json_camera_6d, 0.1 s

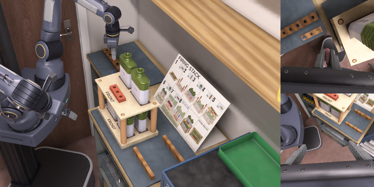R -286 65 1203, 20 28 94, 93 26 -27, 110. L -131 -191 1708, -1 74 67, -4 67 -74, 13. Base. Camera 1300, 1 -74 -67
{"right": {"position": [-0.286, 0.065, 1.203], "rotation": [0.322, -0.923, 0.212, 0.926, 0.260, -0.275], "gripper": 0.110}, "left": {"position": [-0.131, -0.191, 1.708], "rotation": [0.999, 0.036, -0.027, -0.044, 0.670, -0.741], "gripper": 0.013}, "base": [0.000, 0.000, 0.000]}

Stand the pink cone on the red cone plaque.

{"right": {"position": [-0.285, 0.065, 1.203], "rotation": [0.323, -0.922, 0.211, 0.925, 0.261, -0.276], "gripper": 0.110}, "left": {"position": [-0.128, -0.200, 1.654], "rotation": [0.999, 0.039, -0.025, -0.045, 0.669, -0.742], "gripper": 0.012}, "base": [0.000, 0.000, 0.000]}
